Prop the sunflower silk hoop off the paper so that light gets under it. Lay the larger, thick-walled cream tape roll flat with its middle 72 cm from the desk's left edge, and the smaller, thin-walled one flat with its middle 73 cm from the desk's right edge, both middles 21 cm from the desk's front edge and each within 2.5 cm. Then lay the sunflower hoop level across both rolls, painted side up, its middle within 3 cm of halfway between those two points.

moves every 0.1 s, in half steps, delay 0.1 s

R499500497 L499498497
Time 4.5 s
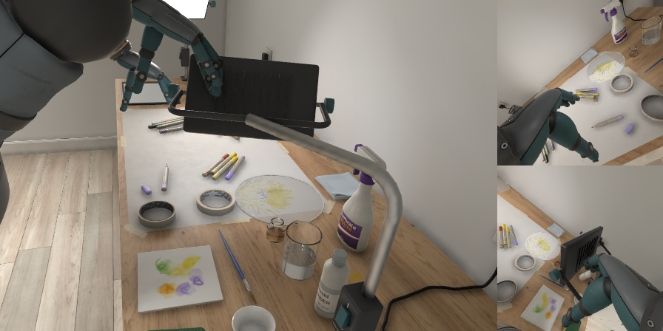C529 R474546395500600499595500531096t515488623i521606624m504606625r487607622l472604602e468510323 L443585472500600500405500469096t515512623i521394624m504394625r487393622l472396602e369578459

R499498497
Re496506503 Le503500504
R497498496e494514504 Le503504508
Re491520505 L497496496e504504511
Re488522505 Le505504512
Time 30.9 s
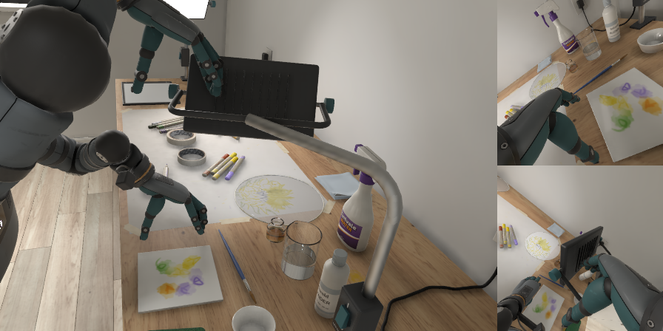C529 R474546395500600499595500531096t515488623i521606624m504606625r487607622l472604602e462521325 L470630408504599490405500469096t515514622i521396625m504391624r487392621l472394601e404614449

L506518474
L508508466
L508504461
L508504460i501494497
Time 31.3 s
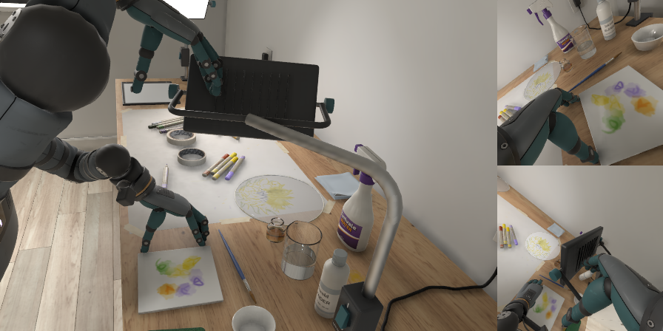C529 R474546396500600499595500531096t515488623i521606624m504606625r487607622l472604602e462521325 L471635403504599490405501469096t514515622i521396625m504390624r487392621l472394601e406617445

L507504463i501493497m501502501
L504504473i501492497m501503501
Li501492496
Li501494497
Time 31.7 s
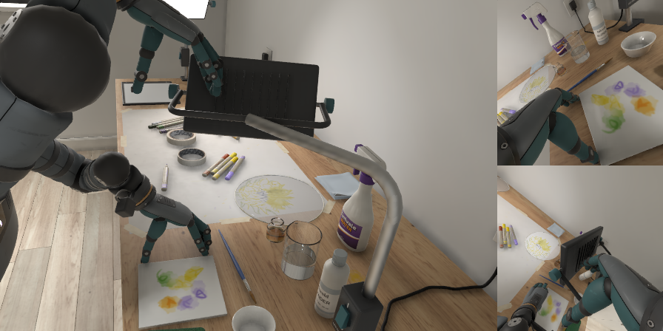C529 R474546395500600499595500531096t515488623i521606624m504606625r487607622l472604602e462521325 L473635396504599491405501469096t514515622i521393624m504390624r487392621l472394601e412619440

Lt502499501i500500499m501504501
Lt501498501i500504501r500501501l500501501
L496496500t500493502i500509502m500508501r500507501l500505503
L494488504t500488502i500512501m500513501r500512501l500509505
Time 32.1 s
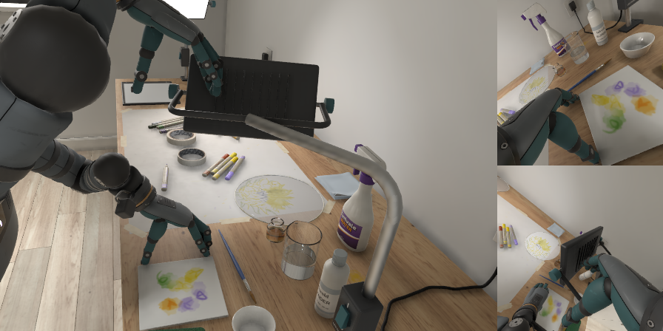C529 R474546395500600499595500531096t515488623i521606624m504606625r487607622l472604602e462521325 L473635396505599491405501469096t515515622i521394624m504390624r487392621l472394601e412619440

L500480509t500489502i500510500r500512500l500509505
L509476513502500501500t500495501m500511501r500511500l500509504
L524482514504498502500t500494500i500508499m500512500r500511500l500511503
L539492512504496502500t500489500i500511500m500512500r500512500l500511502
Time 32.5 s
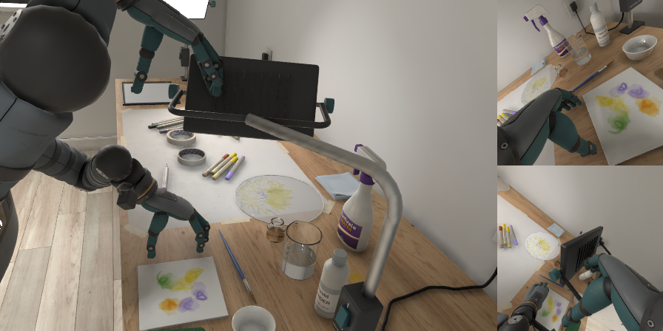C529 R474546395500600499595500531096t515488623i521606624m504606625r487607622l472604602e462521325 L474631398503600491405500469082t515503625i521408626m504404625r487406622l472405607e413618441

L548496512506496501500i500512500m500512500r500511500l500510501
L552498512506496501500t500489500i500512500m500512500r500512500l500511500
L552500512506496501500t500490500i500512500m500512500r500512500l500512500
L549500513507496499500t500490500i500511500m500512500r500512500l500511500
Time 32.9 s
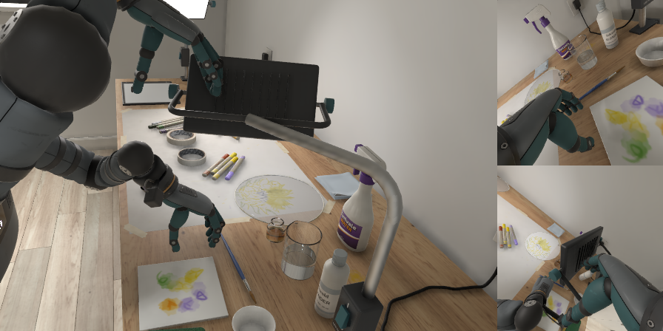C529 R474546395500600499595500531096t515488623i521606624m504606625r487607622l472604602e462521325 L484630401502600494406500466056t515492625i521422625m504420625r487420622l472420609e420616439

L544498510505496498500t500490500i500505500m500505500r500506500l500505500
L538498509504496500500t500489500i500504500m500505500r500504500l500503500
L532500507504496500500t500498500i500503500m500501500
L524500505t500499500i500501500
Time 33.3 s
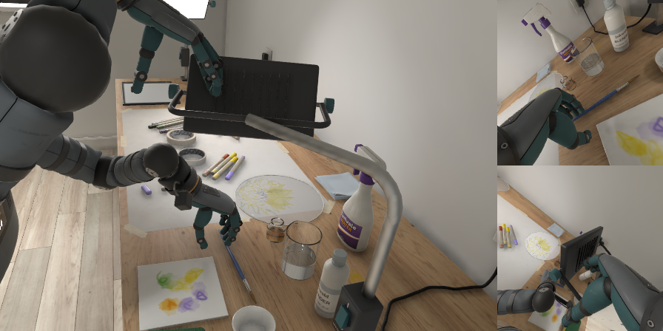C529 R474546395500600499595500531096t515488623i521606624m504606625r487607622l472604602e462520325 L494630404502600499407501464034t515479625i521431626m504430625r487431622l472429609e426613437

L516502503503498499500t500497500m500501500
L510504503t500492499i500502500
L507506499t500498500i501500500
L503506499t500499500i500499500
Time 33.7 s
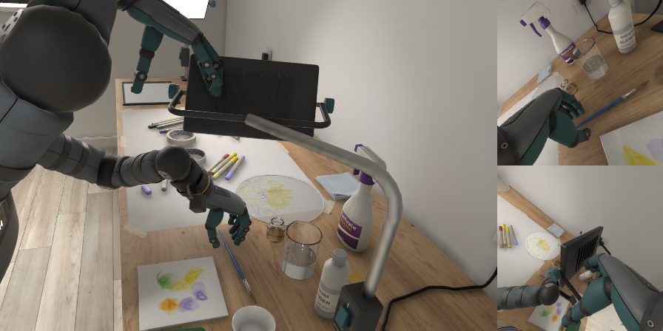C529 R474546395500600499595500531096t515488623i521606624m504606625r487607622l472604602e462520325 L498631406502600500407502462028t515475625i521433626m504432625r487432622l472430609e428612435

L501508498i500499500
L500508500
L498508499
L498508499
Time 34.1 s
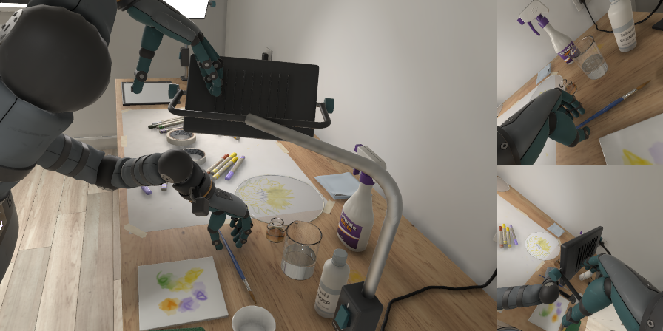C529 R474546395500600499595500531096t515488623i521606624m504606625r487607622l472604602e462520325 L499633406502600501407502462027t515474625i521433626m504432625r487432622l472430609e428613435

L499506497
L499506497
L498504499
L498504499
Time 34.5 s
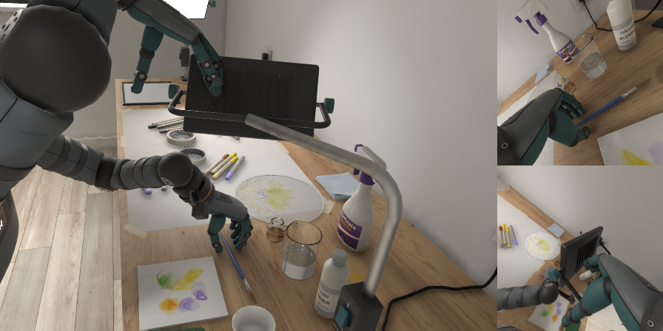C529 R474546395500600499595500531096t515488623i521606624m504606625r487607622l472604602e462520325 L499634406502600500407502462027t515474625i521433626m504432625r487432622l472430609e427613435

hold
hold
Lt500495500i500505500m500504500r500505500l500504500
Lt500494500i500506500m500505500r500506500l500505500
Li500506500m500505500r500506500l500505500
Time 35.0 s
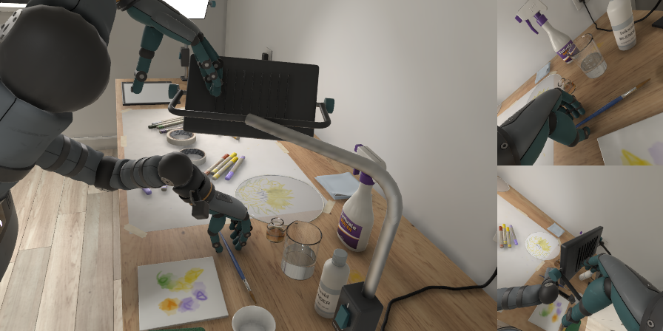C529 R474546395500600499595500531096t515488623i521606624m504606625r487607622l472604602e462521325 L499634406502600500407502462024t515474625i521435626m504434625r487435622l472432609e427613435

Lt500493500i500506500m500505500r500506500l501506500
Lt500493499i500506500m500505500r500506500l501506500
Lt500493499i500506500m500505500r500506500l500506500
Lt500492499i500506500m500505500r500506500l500505500
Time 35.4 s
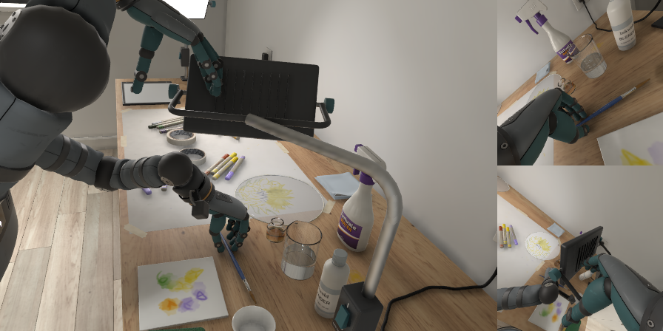C529 R474546395500600499595500531096t515488623i521606624m504606625r487607622l472604602e462521325 L499634405502600500407502462012t515469625i521443626m504441625r487442622l473440609e427613435

Li500506500m500505500r500506500l500505500
Lt500494500m500505500l500505500
Lt500494500m500505500
Lt500497499i500504499m500501500r500502499l500503500
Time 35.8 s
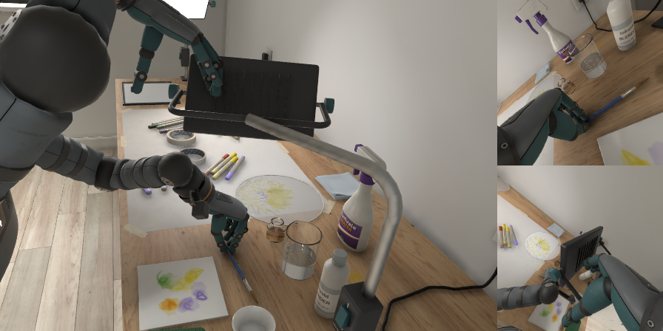C529 R474546395500600499595500531096t515488623i521606624m504606625r487607622l472604602e462521325 L499634405502600500407502462002t515464625i521448626m504447626r487449622l472446609e427613435

Lt501493497i500506498m500500499r500504500l500505500
L500504496
L507504486t501491498i499506498m500501500
L515504474t501492498
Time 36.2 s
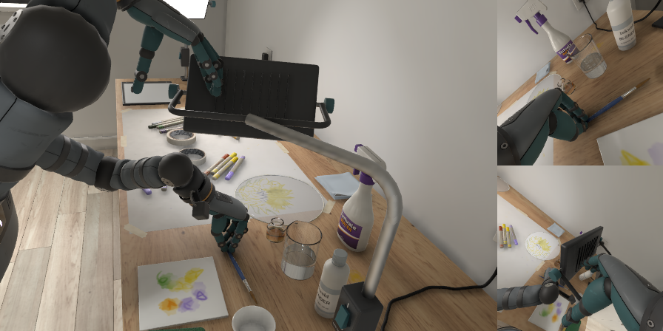C529 R474546395500600499595500531096t515488623i521606624m504606625r487607622l472604602e462521325 L500634405502600500408502462000t515463624i522449626m504448625r487453622l472451610e428613435

L518504468r500501499
L518504468m500501499r501502499
L517504470
L514504476
